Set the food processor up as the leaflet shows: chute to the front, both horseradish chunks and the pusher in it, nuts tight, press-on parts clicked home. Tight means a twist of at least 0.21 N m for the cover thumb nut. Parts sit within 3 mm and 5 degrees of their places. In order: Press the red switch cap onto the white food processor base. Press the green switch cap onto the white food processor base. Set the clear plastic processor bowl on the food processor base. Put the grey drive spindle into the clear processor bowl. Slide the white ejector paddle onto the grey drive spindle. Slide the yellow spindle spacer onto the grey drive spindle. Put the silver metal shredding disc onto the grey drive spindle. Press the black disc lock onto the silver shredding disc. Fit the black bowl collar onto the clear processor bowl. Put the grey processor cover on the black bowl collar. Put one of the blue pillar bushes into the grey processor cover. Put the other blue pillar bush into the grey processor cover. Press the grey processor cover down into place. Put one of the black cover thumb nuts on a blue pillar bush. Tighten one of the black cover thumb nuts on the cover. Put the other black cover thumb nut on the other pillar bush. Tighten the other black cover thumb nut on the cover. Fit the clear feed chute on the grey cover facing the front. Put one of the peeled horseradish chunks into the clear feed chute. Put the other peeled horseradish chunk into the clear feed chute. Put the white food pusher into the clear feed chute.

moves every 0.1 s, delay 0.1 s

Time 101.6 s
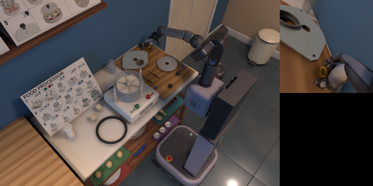C553 R514807598500600500403500523044t513511604i520568605m505567606r492534556e593748548

hold
R501499498t500507500i500493500m500493500
R501498498501501499500t500512500i500488500m500487500
Rt500512500i499488500
Rt500510500i499489500m500488499
R500499499500500500500t500499500i500499500m500498499
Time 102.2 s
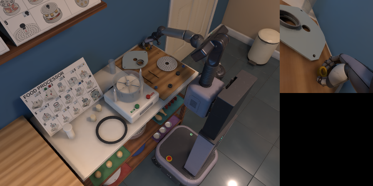C553 R515806598500600500403500523024t512520605i520556606m506557606r492534556e594747548

R500499499t501506498i499497499m500497498r500500499
Rt501514496i499495498m499495497r500500497
Rt502518495i499493498m499493497
hold
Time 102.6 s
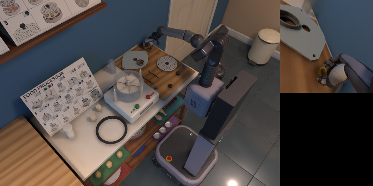C553 R515807598500600500403500523023t513521604i520556606m505556605r492534553e594747548

Rt501517495i499491497m500491497r500500498
Rr500500498
R500498499r500500498
R500497499
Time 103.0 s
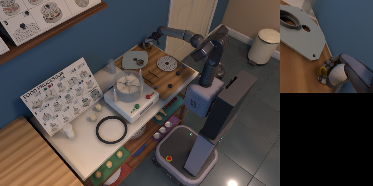C553 R515806598500600500403500523022t512521604i520556605m505556605r492534551e594747548

R499495498r500500498
R496486493
R491475485500501500500
R483465472500502500500r500501498
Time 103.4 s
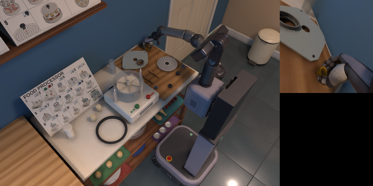C553 R514804597500600500403500523022t512521604i520556605m505556605r492534549e594745548

R475461459500503500500
R471461449500504500500
R469463443500504500500
R471465441500504499500r500501499e492462486
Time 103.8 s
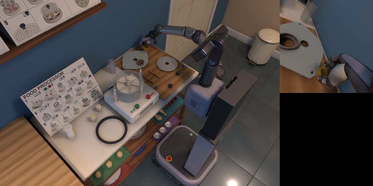C553 R507793585500600500404500527022t512521604i520556605m505556605r492535548e594733546

R472466439500504499500e489463483
R473467437500504500500e487462480
R474468436500504500500e485462477
R476469435500504500500e484463474
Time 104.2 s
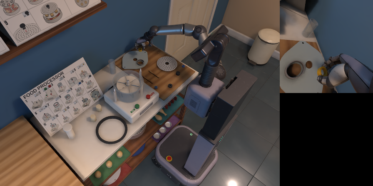C553 R498782566501600500405500531022t512521604i520556605m505556605r492536547e590721540

R477470434500504500500e483465472
R479470433500504500500e483467469
R480471432500504500500e483469467
R481472432500504500500e483471465
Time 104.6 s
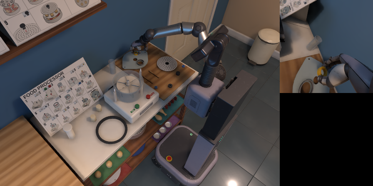C553 R491773545500600500406500535022t512521604i520556605m505556605r492536547e585710530

R483473431500504500500e483473463
R484474430500504500500e483475461
R486474430499504500500e484477460
R488476429500504500500e485480459
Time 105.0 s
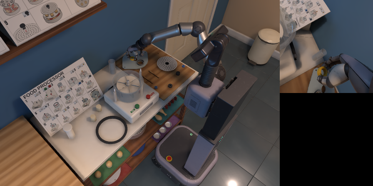C553 R485763521500600500408500540022t512521604i520556605m505556605r492536547e579701518

R489477428500504500500e485482458
R491480427500504500500e486485457
R492483427500504500500e486487456
R495488427500504500500e487490456
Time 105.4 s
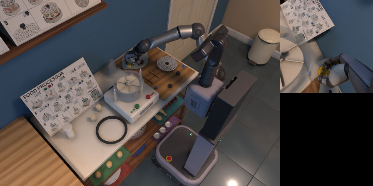C553 R482757501500600500410500543022t512521604i520556605m505556605r492536547e575696505

R497495431500504500500
R499504445
R499511461500502500500
R500511479
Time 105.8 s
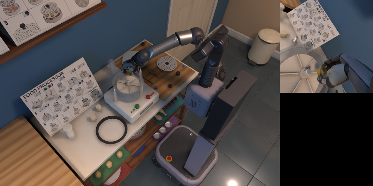C553 R482756481500600501412500547022t512521604i520556605m505556605r492536547e572694493

R500507490
hold
hold
hold
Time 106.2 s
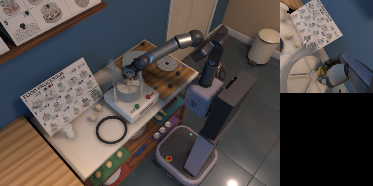C553 R482759477500600500412500547022t512521604i520556605m505556605r492536547e571694491

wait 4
R500501500500501500500
R500503500
R500505501m500492498
R500506501
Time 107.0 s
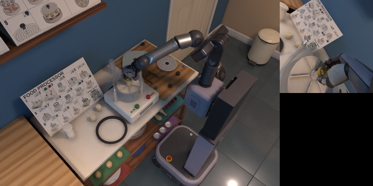C553 R481760477500600500412500548022t512521604i520556605m505556606r492536547e571694490

R500506501
R500505500
R500504500
R500503500
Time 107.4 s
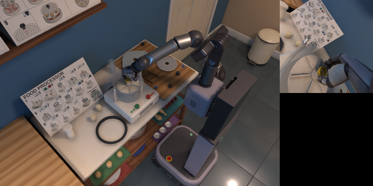C553 R481761477500600500412500548022t512521604i520556605m505556606r492536547e570695490

R500503500
R500503500
R500504499
R501505499
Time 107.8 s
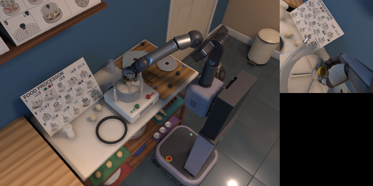C553 R481762477500600500412500548022t512521604i520556605m505556606r492536547e570695490

R501506499
R500506500
R500507500
R500507500
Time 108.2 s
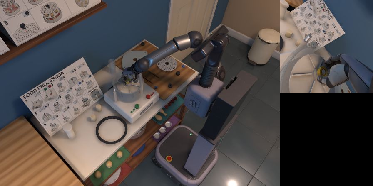C553 R481764477500600500412500548022t512521604i520556605m505556606r492536547e570695490

R500507500
R500507500e497503505
R500507500e496504508
R500507500e496505509
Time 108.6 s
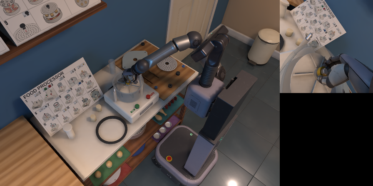C553 R481767477500600500412500548022t512521604i520556605m505556606r492536547e569696490

Re497504507
R501503499
hold
hold
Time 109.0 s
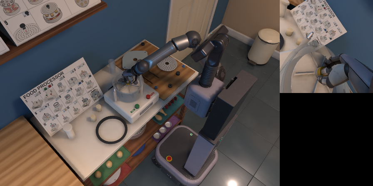C553 R481768477500600500412500548022t512521604i520556605m505556606r492536547e568697492

hold
R500501500t501513497i498493498m500493498
R500500500t500504499i499498499m500498499
Rt500499500i500501500m500501500
Rt500498500i501502500m500502500
Rt500497500i501503500m500503500
R500498500t500496500i500504500m500504500
R500485500t500489500i500512500m500513499r500499504
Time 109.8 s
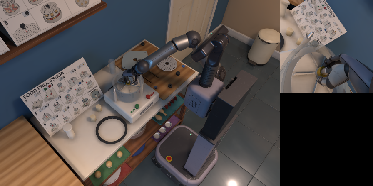C553 R482768477500600500412500548028t512518604i521559605m505559606r492536547e568697492

R501470502t501482500i499519500m500520499r500498505
R509460514500501500500t501483500i499519500m500519499r500498506
R519459529r500499505
R528466544499502500500t500495500i500505500e537488532
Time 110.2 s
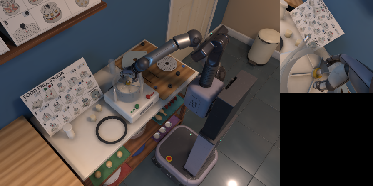C553 R483760479500600500412500548066t513500604i520579605m505579605r492534553e573694495

R534475555m500501500e541490538
R537484560500502500500r500500501e543494539
R539490562500502499500e544497538
R540494562500502499500e544501536
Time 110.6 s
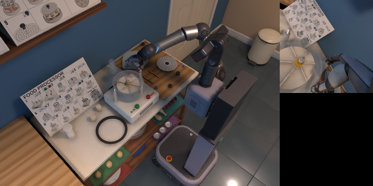C553 R494751499500600500414500550072t513497604i520582605m505582605r492534555e586691507

R539496562500502499500e544505534
R539498562500502500500e544508533
R539500562500502500500e543512531
R539501563500502499500e543514529
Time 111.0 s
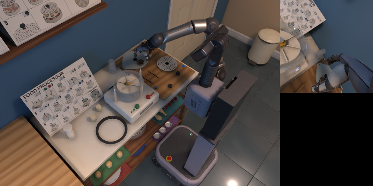C553 R505750517500600500415500552072t513497604i520582605m505582605r492534555e600693518

R540502563500503499500e541517527
R539502563e540519526
R539504562e539522524
R539504562500502499500e536524522
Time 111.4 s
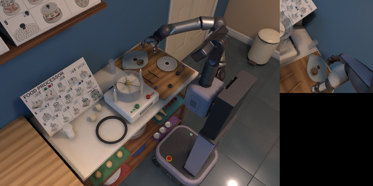C553 R517751537500600499416501554072t513497604i520582605m505582605r492534555e613699527

R539505562
R539506562500503500500
R539507562
R539508562500503500500
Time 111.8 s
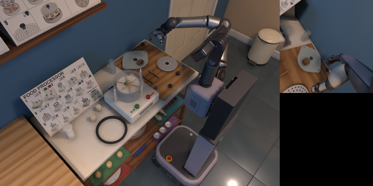C553 R530753560500600499417501556072t513497604i520582605m505582605r492534555e623707533

R538509562e521526514
R537511560500502499500e517526513
R535514557501502499500e513525512
R529515546501502499500
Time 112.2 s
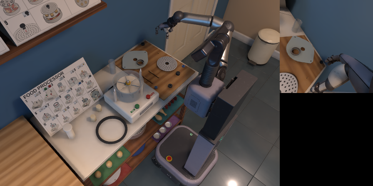C553 R541755577501600498418501558072t513497604i520582605m505582605r492534555e629715537

R521515533
R512511519
hold
hold
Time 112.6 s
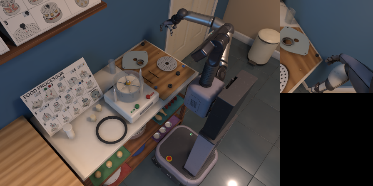C553 R547760588501600499419502559072t513497604i520582605m505582605r492534555e631719539

R501500500
hold
hold
hold
hold
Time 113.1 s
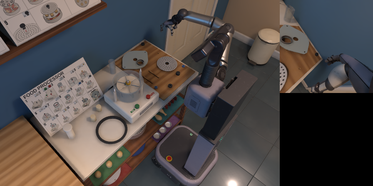C553 R547760589501600499419502559072t513497604i520582605m505582605r492534555e631719539

R499499498
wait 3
R499499499
B498506500
B494517500
B490529500
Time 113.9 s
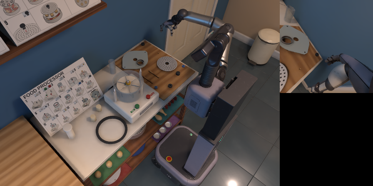C553 R546761587501600499419502559072t513497604i520582605m505582605r492534555e629719536

B486539500
B483547500
B480554500
B479559500
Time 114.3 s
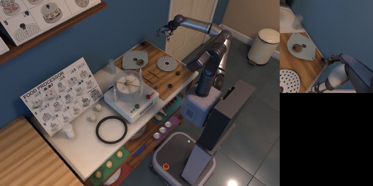C553 R538761567501600499419502559072t513497604i520582605m505582605r492534555e621719517

B478561501
B478559501
B479556500
B482551500
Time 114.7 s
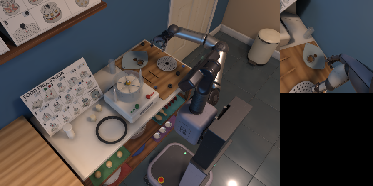C553 R526760541501600499419502559072t513497604i520582605m505582605r492534555e610719492

B485543500
B488534500
B492523500
B496511500
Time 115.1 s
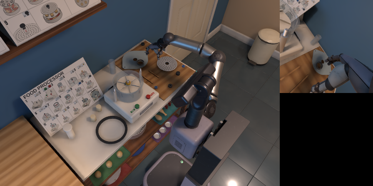C553 R519760525502600500419502559072t513497604i520582605m505582605r492534555e603719477

hold
hold
hold
hold
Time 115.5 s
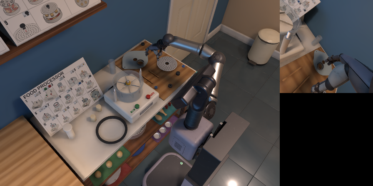C553 R520761526501600499419502559072t513497604i520582605m505582605r492534555e603719476

R506508509500501500500
R514518522500502500500
R522530536500503500500
R527538544500504500500
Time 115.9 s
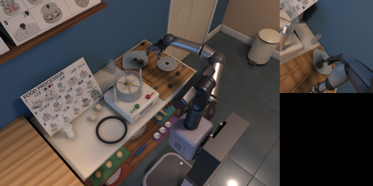C553 R524766533501600499420502560072t513497604i520582605m505582605r492534555e604721477

R530542548500505500500
R531544550500505499500
R531546550500505499500
R531547549501505499500
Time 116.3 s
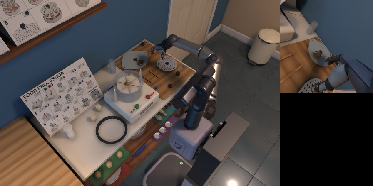C553 R532779547502600498423503564072t513497604i520582605m505582605r492534555e601728481

R530548547501505500500
R527547543501505500500
R521543533
R514535522501503499500
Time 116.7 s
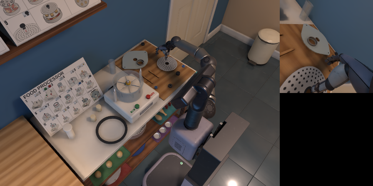C553 R541795562502600498427503568072t513497604i520582605m505582605r492534555e595737485

R508522512
R504511505
hold
hold
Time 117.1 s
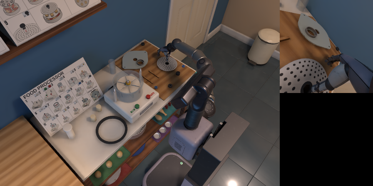C553 R543800565502600498427503569072t513497604i520582605m505582605r492534555e593740486

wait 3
R500500498
R499502498
R499504498500500501500
R499506497
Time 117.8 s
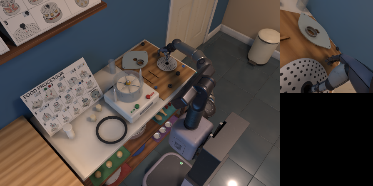C553 R542800565502600498428503569072t513497604i520582605m505582605r492534555e593740486

R500507497
R500507497
R500507497
R500507498
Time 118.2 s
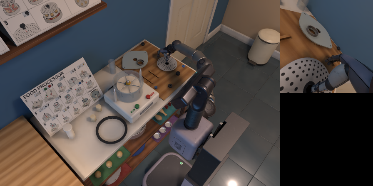C553 R542803564502600498427502569072t513497604i520582605m505582605r492534555e593741486

R500507498
R500507499
R500506499
R500504499
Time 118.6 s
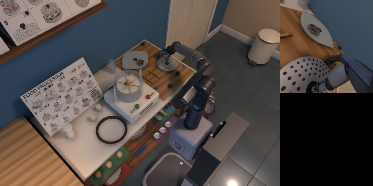C553 R542806564502600498427502569072t513497604i520582605m505582605r492534555e593742486

hold
hold
hold
hold
R499500499t500508500i500493500m500492500
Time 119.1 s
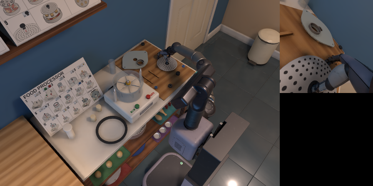C553 R542806564502600498427502569072t513497604i520582605m505582605r492534555e593743486

R499500499499501500500t500512500i500488500m500487500
Rt500499500i500489500m500488500
Rt500502500i500501500m500500501
R500500498500500499500t501512500i499500500m500501500r500500499
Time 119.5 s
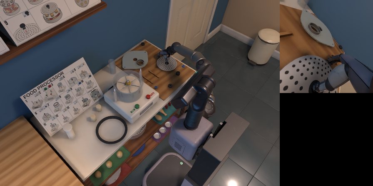C553 R542806564501600497428503569062t512498604i520574606m505572605r492534555e593743486

Rt501521500i499498500m500499500r500500497
Rt501520499i499493500m500495499
Rt501519499i499488500m500491499
Rr500500498
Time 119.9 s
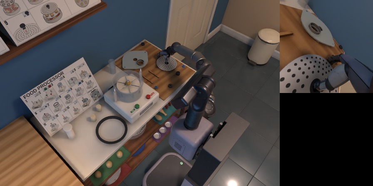C553 R542806564502600498428503569057t513505605i520576605m505573605r492534553e593743486

R499499499t501517499r500500498
R499495499m500494499r500500498
R500491499
R500486499t502518499m500496500r500500498
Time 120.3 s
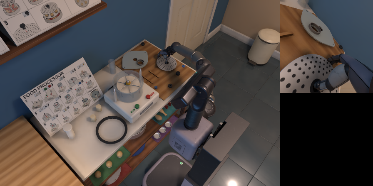C553 R542806564503600497428504569053t512505605i520574605m505569604r492534550e592742486

R500484499
R500482499
R499478499r500501499e504496499
R498468497
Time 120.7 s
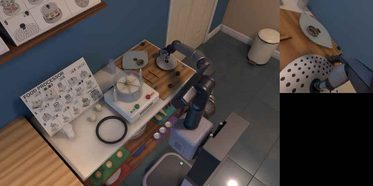C553 R542801564502600498428503569053t513506605i520574605m505568605r492534549e594740486

R495456495
R490444488499500500500
R484437480499499499500r500501499
R477436472
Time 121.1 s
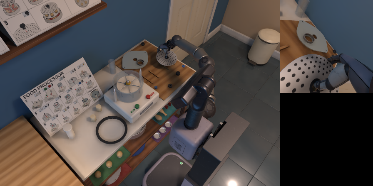C553 R539783560502600497428504569053t513506605i520574605m505568605r492535548e595734484

R471439465499500498500
R466444460
R462449456499500499500
R459455452498500499500e494472488
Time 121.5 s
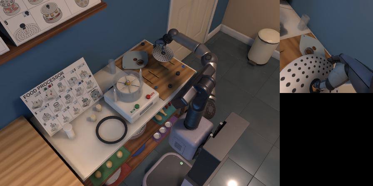C553 R530768550503600497428505569053t513506605i520574605m505568605r492535547e596723481

R457459450e490474488
R455464447498500499500e487474488
R454467446499499498500e483474487
R453470445
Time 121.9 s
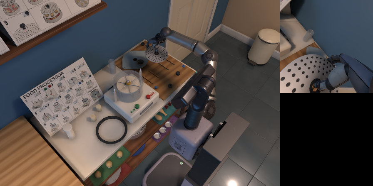C553 R516756534505600495428507569053t513506605i520574605m505568605r492535547e592715477

R452473445499500499500
R452477444499500499500
R452480443499500499500
R451484442499500499500e468481483
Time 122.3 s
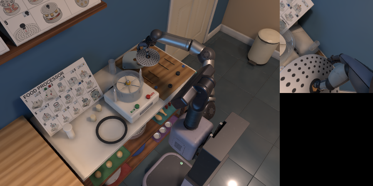C553 R499748514506600494428508569053t513506605i520574605m505568605r492535547e584706471

R450488442499500499500
R450494442498500499500
R450501442
R454514446499499499500
